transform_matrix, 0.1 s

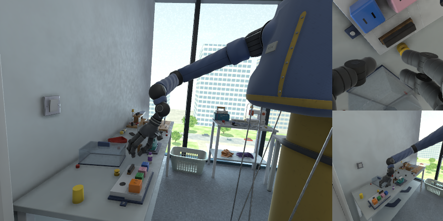R 709 -203 116, 45 -4 -89, 69 65 32, 33, tips 0 -27 175, 15 29 177, -15 28 177. Base. Camera 700 582 464, -16 -98 -15, -99 15 7
matrix: -0.565 0.694 0.446 0.709 0.762 0.646 -0.040 -0.203 -0.316 0.318 -0.894 0.116; gripper: 0.033; thumb: 0.000 -0.027 0.175; index: 0.015 0.029 0.177; middle: -0.015 0.028 0.177
base: 0.000 0.000 0.000

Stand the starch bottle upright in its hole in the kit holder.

matrix: -0.435 0.742 0.510 0.698 0.851 0.524 -0.037 -0.214 -0.295 0.418 -0.859 0.118; gripper: 0.038; thumb: 0.000 -0.031 0.177; index: 0.015 0.030 0.178; middle: -0.015 0.029 0.178
base: 0.000 0.000 -0.001
